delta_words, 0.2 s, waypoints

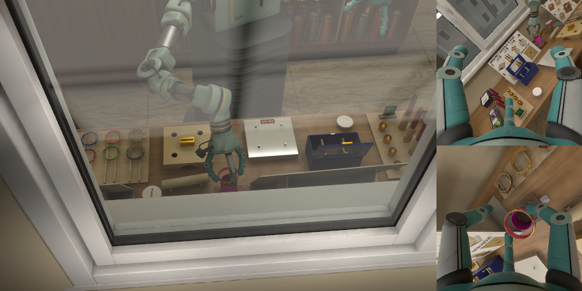R 7 1145 793, 15 87 -48, -26 50 83, 65, tips 0 -40 147, 36 20 146, -36 19 146. L 475 945 1295, -47 7 -88, -87 15 48, 142, tips 0 82 147, 71 -41 147, -71 -41 147. Base. Camera 1294, -2 78 62, 100 2 0

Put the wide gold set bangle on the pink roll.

R right 3 down 6 near 1 tipaway 0 close 15t500500500i491499499m509499499 L left 1 tipaway 0 B500500500
